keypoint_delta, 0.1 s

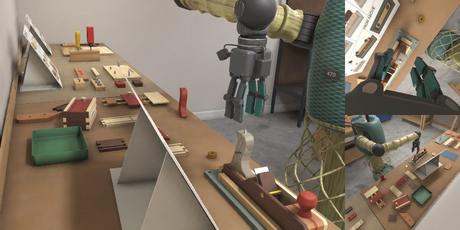R 181 263 782, 0 100 0, 82 0 57, 56. Base. Camera 1324, 1 34 94, 100 -3 0

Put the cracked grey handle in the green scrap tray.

R504519488493500513507500487 B500500500
